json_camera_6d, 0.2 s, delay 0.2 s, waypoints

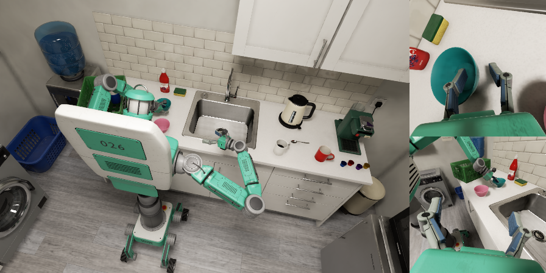R 26 -2 1582, -82 -31 49, 57 -39 72, 116. L -296 -206 1979, 44 7 89, 48 83 -30, 46. Base. Camera 1467, 5 -63 -78
{"right": {"position": [0.026, -0.002, 1.582], "rotation": [0.028, -0.866, -0.498, 0.575, -0.394, 0.717], "gripper": 0.116}, "left": {"position": [-0.296, -0.206, 1.979], "rotation": [0.758, -0.560, -0.334, 0.477, 0.825, -0.302], "gripper": 0.046}, "base": [0.000, 0.000, 0.000]}

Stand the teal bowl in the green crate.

{"right": {"position": [0.026, -0.002, 1.582], "rotation": [0.027, -0.866, -0.500, 0.575, -0.395, 0.716], "gripper": 0.116}, "left": {"position": [-0.296, -0.205, 1.983], "rotation": [0.761, -0.560, -0.328, 0.476, 0.826, -0.302], "gripper": 0.000}, "base": [0.000, -0.001, 0.001]}
